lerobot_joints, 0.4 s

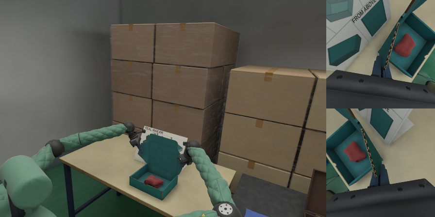R joints 131 70 -123 97 -67 68 -21, 797 -516 176, 35 32 -88, 68 -73 0, 2. L joints 98 11 -83 69 105 -74 -23, 909 -198 176, 7 -47 -88, -99 -14 0, 2. Torso joints 443. Base. Camera -418 -616 926, 94 19 -28, 21 -98 5
{"right_j1.pos": 131.3, "right_j2.pos": 70.2, "right_j3.pos": -122.9, "right_j4.pos": 96.8, "right_j5.pos": -67.1, "right_j6.pos": 68.1, "right_j7.pos": -21.5, "right_grip.pos": 2, "left_j1.pos": 98.0, "left_j2.pos": 10.8, "left_j3.pos": -82.9, "left_j4.pos": 69.3, "left_j5.pos": 104.9, "left_j6.pos": -74.0, "left_j7.pos": -23.2, "left_grip.pos": 2, "t1.pos": 442.9, "forward.pos": 0.0, "left.pos": 0.0, "turn_left.pos": 0.0}

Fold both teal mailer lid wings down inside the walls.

{"right_j1.pos": 132.6, "right_j2.pos": 71.1, "right_j3.pos": -122.9, "right_j4.pos": 103.1, "right_j5.pos": -78.5, "right_j6.pos": 66.5, "right_j7.pos": 4.4, "right_grip.pos": 0, "left_j1.pos": 101.0, "left_j2.pos": 12.5, "left_j3.pos": -87.3, "left_j4.pos": 76.7, "left_j5.pos": 98.1, "left_j6.pos": -68.5, "left_j7.pos": 1.8, "left_grip.pos": 0, "t1.pos": 443.8, "forward.pos": 0.0, "left.pos": 0.1, "turn_left.pos": 0.0}
